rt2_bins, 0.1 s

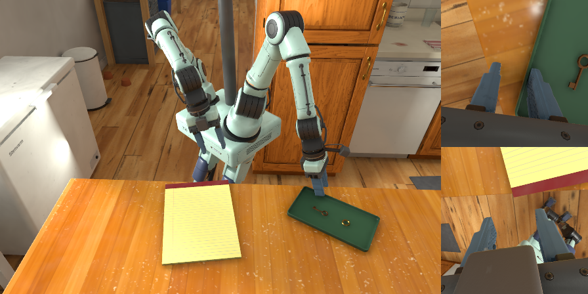R 232 265 145, -10 33 -94, 72 -63 -30, 53. L 12 542 21, -11 32 -94, 94 33 0, 36. Camera 758 881 773, -53 -59 -61, -74 67 0

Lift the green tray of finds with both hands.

0 122 149 121 139 121 146 118 126 127 131 129 128 127 157
